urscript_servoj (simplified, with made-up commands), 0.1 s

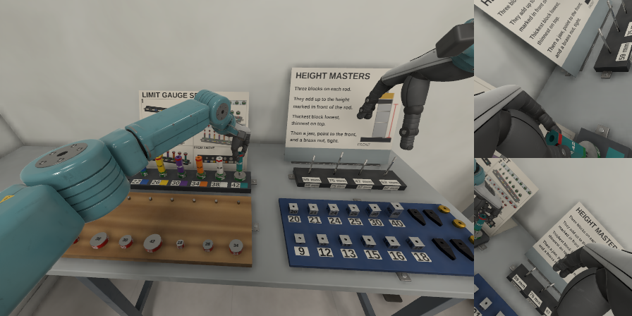R joints 96 55 -41 113 74 -111 46, 480 -291 303, 0 0 -100, 100 0 0, 96, tips 15 -12 123, 21 106 124, 4 106 125. L joints 97 -2 -80 42 76 -58 9, 678 -38 103, -1 0 -100, -82 58 0, 7, tips 15 -31 124, 16 -61 125, 6 -45 63. Torso joints 261. Base. Camera 174 -4 463, 81 -4 -59, -5 -100 0
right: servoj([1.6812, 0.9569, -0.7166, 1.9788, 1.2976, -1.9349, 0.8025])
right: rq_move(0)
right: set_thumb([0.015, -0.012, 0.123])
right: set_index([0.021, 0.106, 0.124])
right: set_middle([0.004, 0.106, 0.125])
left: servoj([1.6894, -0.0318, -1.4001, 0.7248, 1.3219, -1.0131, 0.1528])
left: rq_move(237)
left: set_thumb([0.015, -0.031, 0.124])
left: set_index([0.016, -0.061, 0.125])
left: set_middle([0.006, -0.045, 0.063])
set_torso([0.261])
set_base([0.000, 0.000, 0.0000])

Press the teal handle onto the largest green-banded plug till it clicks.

right: servoj([1.6828, 0.9561, -0.7159, 1.9779, 1.2986, -1.9359, 0.8027])
left: servoj([1.7004, -0.0402, -1.4314, 0.7074, 1.3524, -0.9906, 0.1457])
left: rq_move(255)
left: set_thumb([0.017, -0.044, 0.121])
left: set_index([0.017, -0.049, 0.122])
